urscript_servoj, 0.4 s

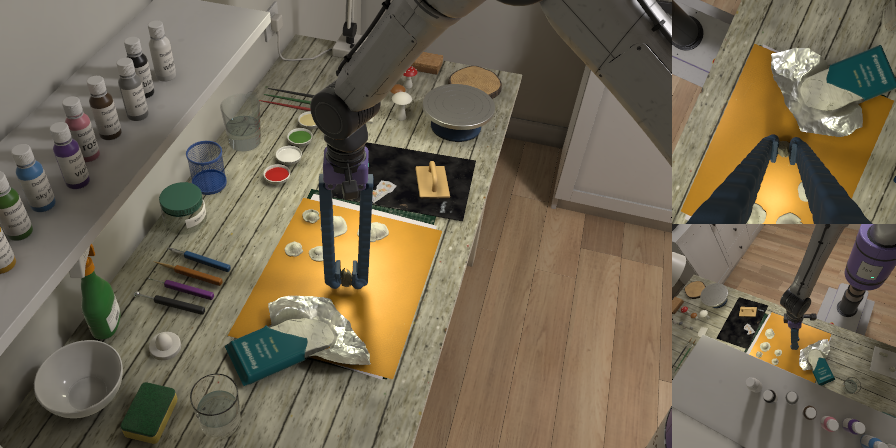R joints 20 50 98 0 32 53, 717 -247 49, 0 0 -100, 96 30 0, 20. Torso joints 206. Camera 420 634 1131, 24 -66 -71, -94 -33 -1
servoj([0.3448, 0.8770, 1.7122, -0.0030, 0.5557, 0.9278])
rq_move(228)
set_torso([0.206])

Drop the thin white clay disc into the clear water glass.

servoj([0.3444, 0.8598, 1.7091, -0.0032, 0.5783, 0.9284])
rq_move(229)
